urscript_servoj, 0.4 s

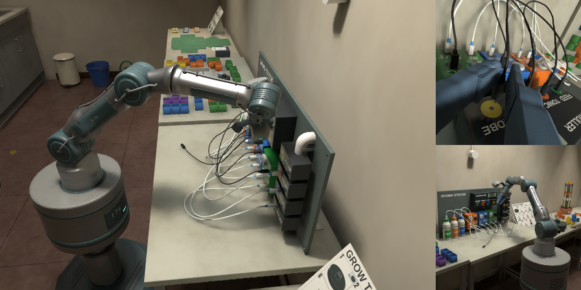R joints 0 43 53 34 96 -23, 670 141 278, -19 55 -81, -34 74 59, 11. Torso joints 85. Base. Camera 821 -759 849, -24 79 -56, 96 30 1
servoj([-0.0045, 0.7535, 0.9169, 0.5931, 1.6761, -0.4085])
rq_move(223)
set_torso([0.085])
set_base([0.000, 0.000, 0.0000])

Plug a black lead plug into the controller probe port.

servoj([-0.0036, 0.7667, 0.8982, 0.6016, 1.6843, -0.4049])
rq_move(255)
set_base([0.000, 0.000, 0.0001])
